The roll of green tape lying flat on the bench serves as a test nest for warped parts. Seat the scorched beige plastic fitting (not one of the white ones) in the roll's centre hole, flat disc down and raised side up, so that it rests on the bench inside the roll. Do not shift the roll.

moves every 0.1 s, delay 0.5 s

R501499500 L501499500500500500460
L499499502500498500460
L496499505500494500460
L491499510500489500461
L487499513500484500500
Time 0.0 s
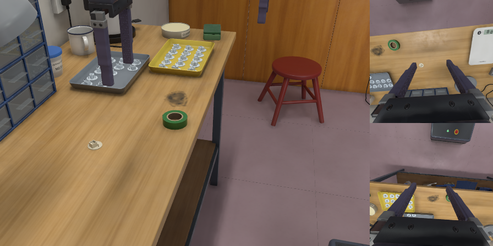C534 R550576476500600500476500403080e574514468 L475576398501600501476501403080e499514392

L485499516500482500500
L484499517500480501500
L484499517500480501500
L485499517500480500500
L485499517501480500500
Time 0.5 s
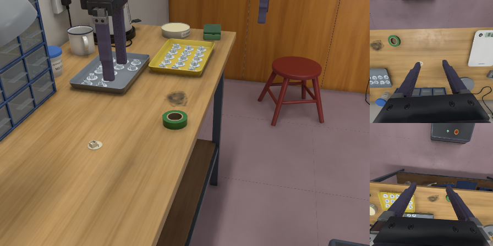C534 R550576476500600500476500403080e574514468 L472576401501600501486501401054e497514394

L484499517501480500500
L484499517500481501500
L485499517500481500500
L485499517500481500500
L485499516500480500500
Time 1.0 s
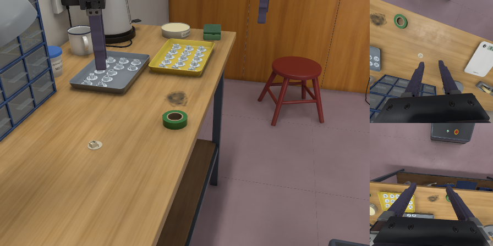C534 R550576476500600500476500403080e574514468 L465576409501600500519500402038e490514402

L485499516500481501500
L485499516500481501500
L488499513501485501500
L491499510501489500500
L496499505500493500500
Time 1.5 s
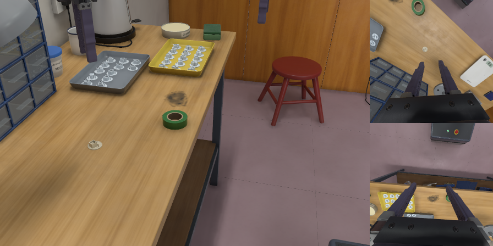C534 R550576476500600500476500403080e574514468 L457576417501600501549500413038e482514409

L499499503500497500500
hold
hold
hold
R500500500 L500500499
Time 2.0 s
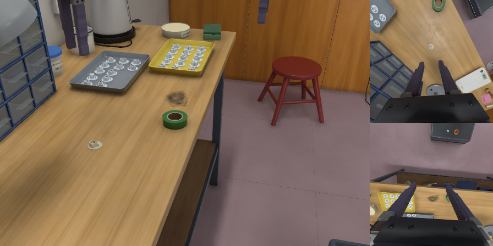C534 R550576476500600500476500403080e574514468 L451576424500600501570501428038e475514415

R500504500e500505500 L500504499e500505500
R501510500e500511500 L501510499e500511500
R501517499e501518500 L501517500e500518500
R501522499e500522500 L501522500e500522500
R500527499e500525500 L500527500e500525500
R501530500e500525500 L501530500e500525500
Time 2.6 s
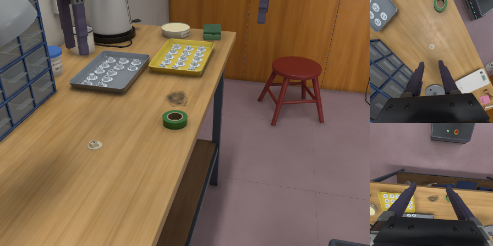C534 R550577476500600500476500403080e574514468 L450577424500600501571501429038e475514416

R501530500e500525500 L501530500e500525500
R501530500e500525500 L501530500e500525500
R500530500e500525500 L500530500e500525500
R500531500e500525500 L500531499e500525500
R501531500e500525500 L501531499e500525500
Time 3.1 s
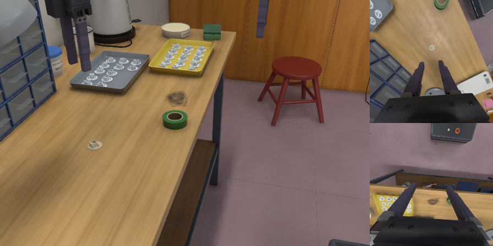C534 R550586476500600500476500403080e574522468 L450586424500600501571501429038e475522416

R501530499e501525500 L501530499e500525500
R501530499e500525500 L501529500e500525500
R500531499e500525500 L500531500e500525500
R500530500e500525500 L500530500e500525500
R501530500e500525500 L501530500e500525500
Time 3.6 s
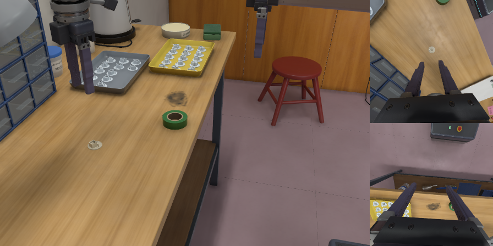C534 R550599476500600500476500403080e574535468 L450599424500600501571501429038e475535416

R501531500e500525500 L501530500e500525500
R501530500e500525500 L501530500e500525500
R500530500e500525500 L500529500e500525500
R501529500e500525500 L501528500e500525500
R501525500e500525500 L501525499e500525500
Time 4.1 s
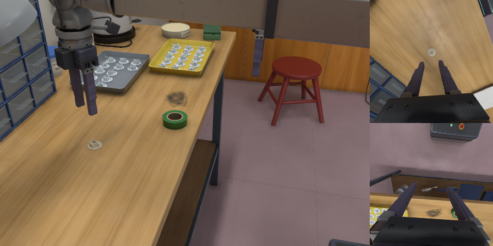C534 R550611476500600500476500403080e574547468 L450611424500600501571501429038e475547416

R501519499e500520500 L501519499e500520500
R500511499e500512500 L500511499e500512500
L500502500
hold
R501498500
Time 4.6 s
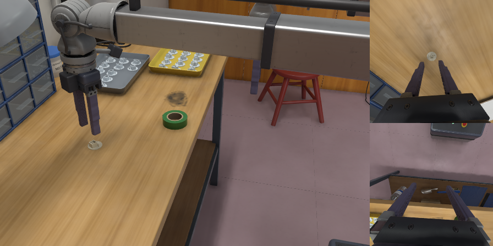C534 R550624476500600500476500403080e574560468 L450624424500600501571501429038e475560416

hold
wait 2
L501499500
R500500500 L501500500
R500502500 L501502500
R501503500 L500503499
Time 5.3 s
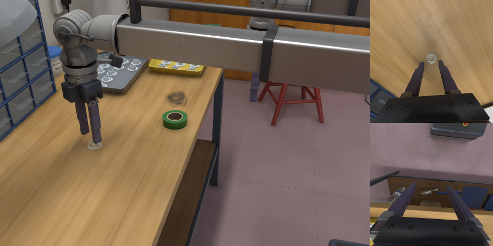C534 R550628476500600500476500403080e574565468 L450628424500600501571501429038e475565416

R501503500 L500503499
R501503499 L500503499
R500504499 L501504500
R500504499 L501504500
R500503500 L501503500
R501502500 L501502500
R501501500
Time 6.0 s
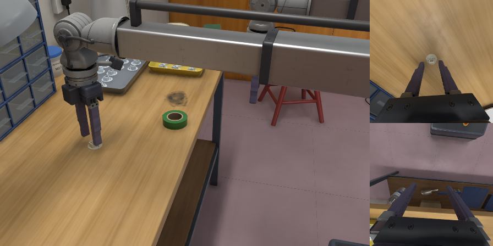C534 R550630476500600500476500403080e574567468 L450630424500600501571501429038e475567416

hold
L500499500
hold
hold
hold
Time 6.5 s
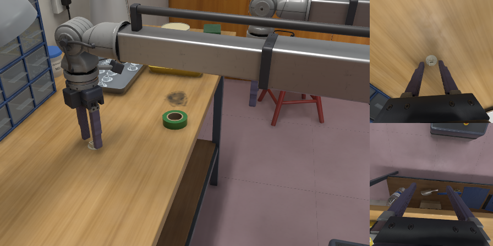C534 R550632476500600500476500403080e574569468 L451632424500600501571501429038e475569416

L500499499500500500471
L500499498
hold
hold
hold
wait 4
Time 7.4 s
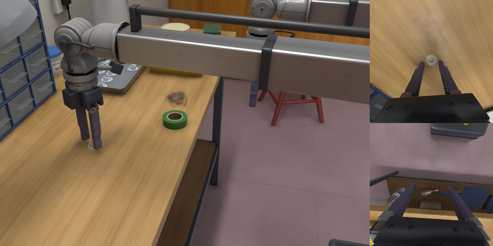C534 R550632476500600500476500403080e574569468 L450632424500600501571501429036e475569416

L500499500500500500496
hold
hold
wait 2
L501499499
hold
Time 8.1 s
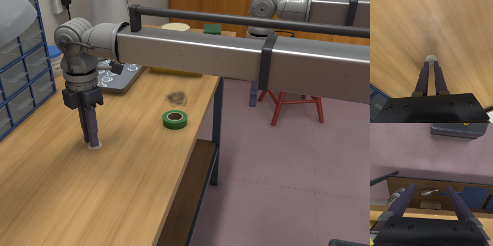C534 R550632476500600500476500403080e574569468 L450632424500600501571501429012e474569416

hold
R500497500 L501496500
R500490500e500491500 L501490500e501491500
R501483500e500484500 L501482500e500484500
R501479500e501480500 L500479500e500480500
R501482500e500484500 L500482500e500484500
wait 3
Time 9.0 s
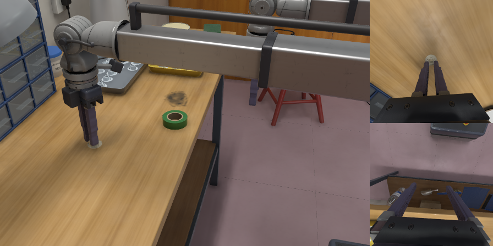C534 R550630476500600500476500403080e574568468 L450630424500600501571501429012e475568415

L510499505
L521499510
L535498519
L543498523
L549499526
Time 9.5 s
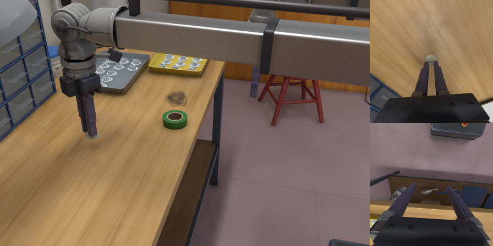C534 R550625476500600500476500403080e574562468 L450625424500600501571501429012e474562416

L551499526
L550499527
L550499527
L548499526
L544499523
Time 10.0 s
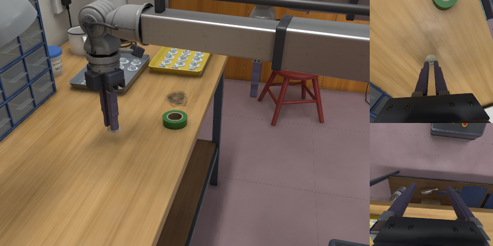C534 R550625476500600500476500403080e574562468 L464625431500600501571501429012e485562421

L534499518
R500499499 L525499513
L513499507
hold
hold
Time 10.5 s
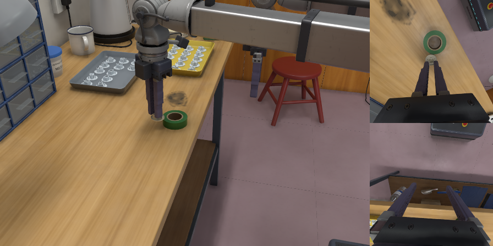C534 R550625476500600500476500403080e574562468 L487625444500600500571501429012e508562431

hold
hold
hold
hold
L500499499
L500499498
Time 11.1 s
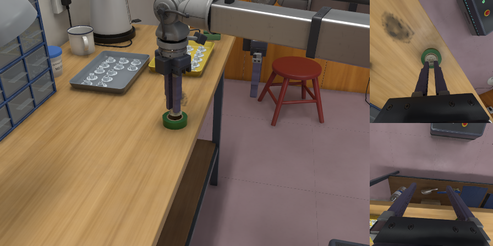C534 R550625476500600500476500403080e574562468 L496625448500600501571500429012e518562435

hold
L500499499
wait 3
R501500500
R501501500 L500501500
R501502500 L500502500
R500503500 L500503499
R500503499 L501503499
R500504499 L501504499
R500504499 L500504500
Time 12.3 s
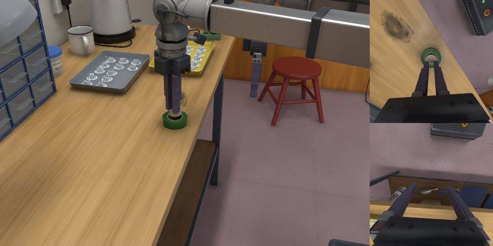C534 R550625476500600500476500403080e574562468 L496625448500600501571500429012e518562435

R500504500 L500504500
R501504500 L500504500
R501504500 L501504500
R501503500 L501503500
R500502500 L501502499
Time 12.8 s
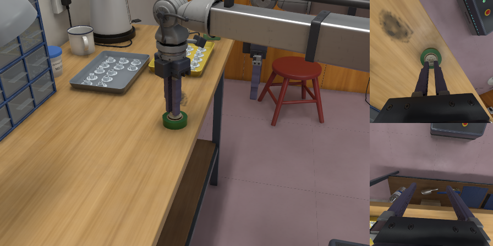C534 R550627476500600500476500403080e574564468 L496627448500600501571500429012e518564435

R500501499 L500501499
hold
hold
hold
L501499500500500500516
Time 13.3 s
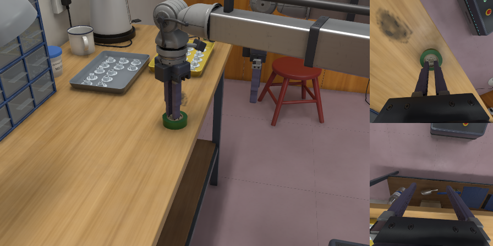C534 R550629476500600500476500403080e574566468 L496629448500600501571500429012e518566435

hold
hold
hold
hold
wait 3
R500497500 L500497499
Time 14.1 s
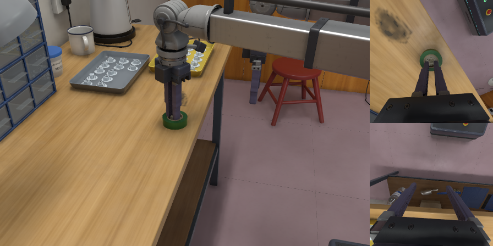C534 R550630476500600500476500403080e574567468 L496630448500600501571500429012e518567435

R500492500e500493500 L500492499e500493499
R501483500e500485500 L500483499e500485499
R501475500e501478500 L500475500e501478500
R501468500e500475500 L500468500e501475500
R500467500e500475500 L500467500e501475500
R500467499e500475500 L501467500e501475499
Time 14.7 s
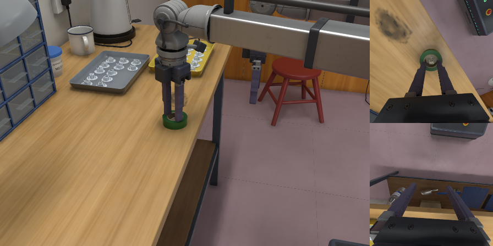C534 R550629476500600500476500403080e574567468 L496629448500600501571500429028e518567435

R500468499e500475500 L501468500e501475499
R500472499e500475500 L501472500e501475499
R501480500e500481500 L500479499e501481499
hold
L500498499
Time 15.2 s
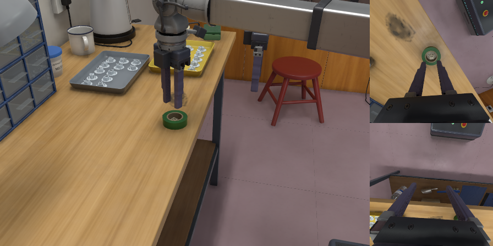C534 R550619476500600500476500403080e574557468 L496619448500600501571500429028e518557435

hold
R500499499
hold
hold
hold
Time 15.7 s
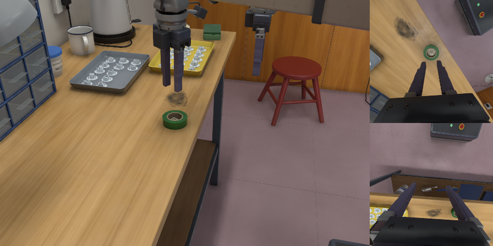C534 R550609476500600500476500403080e574547468 L496609448500600501571500429028e518547435

hold
hold
hold
hold
hold
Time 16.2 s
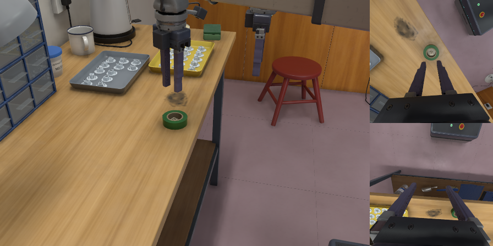C534 R550610476500600500476500403080e574547468 L496610448500600501571500429028e518547435

hold
hold
hold
hold
hold
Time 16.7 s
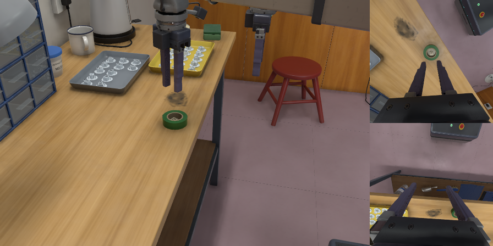C534 R550610476500600500476500403080e574547468 L496610448500600501571500429028e518547435

done
